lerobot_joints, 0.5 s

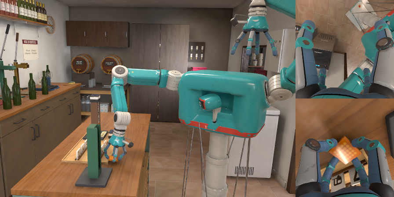R joints 79 72 -111 108 71 -53 107, 425 -397 24, 13 -15 -98, 68 -70 20, 44, tips 0 -28 122, 26 0 123, 0 30 122, -27 0 123. L joints 135 64 -75 92 -40 116 -20, 299 193 570, 0 0 -100, 0 -100 0, 126, tips 0 73 123, 73 0 123, 0 -73 123, -73 0 123. Torso joints 564. Base. Camera 1268 394 574, -80 -56 -20, -57 82 2
{"right_j1.pos": 79.1, "right_j2.pos": 71.6, "right_j3.pos": -110.7, "right_j4.pos": 107.6, "right_j5.pos": 71.2, "right_j6.pos": -53.0, "right_j7.pos": 106.5, "right_grip.pos": 35, "right_thumb_x.pos": 0.0, "right_thumb_y.pos": -27.6, "right_thumb_z.pos": 122.2, "right_index_x.pos": 26.4, "right_index_y.pos": 0.0, "right_index_z.pos": 123.2, "right_middle_x.pos": 0.0, "right_middle_y.pos": 30.1, "right_middle_z.pos": 122.5, "right_ring_x.pos": -26.8, "right_ring_y.pos": 0.0, "right_ring_z.pos": 122.8, "left_j1.pos": 135.2, "left_j2.pos": 64.1, "left_j3.pos": -75.4, "left_j4.pos": 91.6, "left_j5.pos": -39.9, "left_j6.pos": 115.7, "left_j7.pos": -19.8, "left_grip.pos": 100, "left_thumb_x.pos": 0.0, "left_thumb_y.pos": 72.7, "left_thumb_z.pos": 123.1, "left_index_x.pos": 72.8, "left_index_y.pos": 0.0, "left_index_z.pos": 123.1, "left_middle_x.pos": 0.0, "left_middle_y.pos": -72.8, "left_middle_z.pos": 123.1, "left_ring_x.pos": -72.8, "left_ring_y.pos": 0.0, "left_ring_z.pos": 123.1, "t1.pos": 564.0, "forward.pos": 0.0, "left.pos": 0.0, "turn_left.pos": 0.0}

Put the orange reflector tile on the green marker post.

{"right_j1.pos": 83.4, "right_j2.pos": 75.5, "right_j3.pos": -108.8, "right_j4.pos": 111.0, "right_j5.pos": 75.5, "right_j6.pos": -57.4, "right_j7.pos": 103.6, "right_grip.pos": 23, "right_thumb_x.pos": 0.0, "right_thumb_y.pos": -23.7, "right_thumb_z.pos": 121.2, "right_index_x.pos": 17.3, "right_index_y.pos": 0.0, "right_index_z.pos": 120.0, "right_middle_x.pos": 0.0, "right_middle_y.pos": 22.4, "right_middle_z.pos": 120.1, "right_ring_x.pos": -17.6, "right_ring_y.pos": 0.0, "right_ring_z.pos": 119.6, "left_j1.pos": 135.2, "left_j2.pos": 64.2, "left_j3.pos": -75.4, "left_j4.pos": 91.7, "left_j5.pos": -39.9, "left_j6.pos": 115.7, "left_j7.pos": -19.8, "left_grip.pos": 100, "left_thumb_x.pos": 0.0, "left_thumb_y.pos": 72.7, "left_thumb_z.pos": 123.1, "left_index_x.pos": 72.8, "left_index_y.pos": 0.0, "left_index_z.pos": 123.1, "left_middle_x.pos": 0.0, "left_middle_y.pos": -72.8, "left_middle_z.pos": 123.1, "left_ring_x.pos": -72.8, "left_ring_y.pos": 0.0, "left_ring_z.pos": 123.1, "t1.pos": 564.1, "forward.pos": 0.1, "left.pos": 0.0, "turn_left.pos": 0.0}
